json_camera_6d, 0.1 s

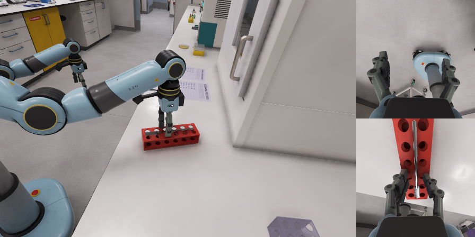R -40 38 630, -8 79 61, 26 60 -75, 35. L -562 -188 1066, -9 79 61, 63 52 -58, 104. Camera 1373, 9 -79 -61
{"right": {"position": [-0.040, 0.038, 0.630], "rotation": [0.961, -0.098, 0.258, 0.263, 0.604, -0.752], "gripper": 0.035}, "left": {"position": [-0.562, -0.188, 1.066], "rotation": [0.768, -0.331, 0.547, 0.633, 0.516, -0.576], "gripper": 0.104}}

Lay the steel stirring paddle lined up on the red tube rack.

{"right": {"position": [-0.040, 0.038, 0.630], "rotation": [0.961, -0.099, 0.257, 0.263, 0.604, -0.752], "gripper": 0.040}, "left": {"position": [-0.562, -0.188, 1.066], "rotation": [0.769, -0.332, 0.547, 0.633, 0.516, -0.577], "gripper": 0.104}}
